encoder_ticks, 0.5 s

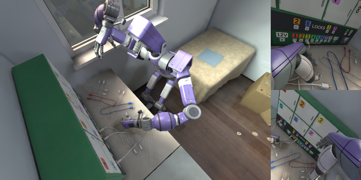R joints 169 42 -69 100 -78 115 -118, 391 -154 489, 0 0 -100, 100 0 0, 96, tips 15 -12 123, 21 106 124, 4 106 125, -13 107 122. L joints 98 51 -75 95 109 -37 22, 550 61 76, -29 -71 -65, -94 35 4, 12, tips 15 -28 124, 15 -66 125, 6 -43 74, -10 -40 66. Torso joints 342. Base. Camera 717 407 1006, -36 -41 -84, -66 75 -7
3967,2529,1261,3185,1165,3358,702,96,15,-12,123,21,106,124,4,106,125,-13,107,122,3158,2630,1189,3133,3288,1630,2303,12,15,-28,124,15,-66,125,6,-43,74,-10,-40,66,342,0,0,2048

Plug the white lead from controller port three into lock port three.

3968,2528,1261,3183,1165,3359,702,96,15,-12,123,21,106,124,4,106,125,-13,107,122,3105,2587,1236,3030,3440,1512,2019,12,15,-28,124,15,-66,126,6,-43,74,-10,-40,66,342,0,0,2048
